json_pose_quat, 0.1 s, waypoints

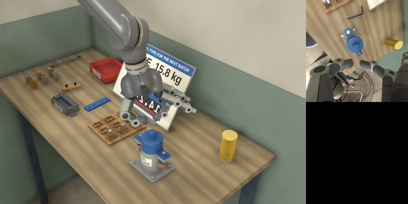R 532 -402 210, 16 -12 -98, 84 -50 19, 16, tips 0 -22 158, 30 125 157, 0 17 160, -30 125 157. Base. Camera -11 -1001 818, 56 61 -56, 74 -68 0
{"arm": {"position": [0.532, -0.402, 0.210], "rotation": [0.090, 0.866, 0.490, 0.039], "gripper": 0.016, "thumb": [0.000, -0.022, 0.158], "index": [0.030, 0.125, 0.157], "middle": [0.000, 0.017, 0.160], "ring": [-0.030, 0.125, 0.157]}, "base": [0.000, 0.000, 0.000]}

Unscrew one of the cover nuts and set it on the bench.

{"arm": {"position": [0.525, -0.418, 0.209], "rotation": [0.094, 0.882, 0.459, 0.042], "gripper": 0.008, "thumb": [0.000, -0.019, 0.156], "index": [0.030, 0.120, 0.161], "middle": [0.000, 0.010, 0.157], "ring": [-0.030, 0.120, 0.161]}, "base": [-0.001, 0.000, 0.000]}
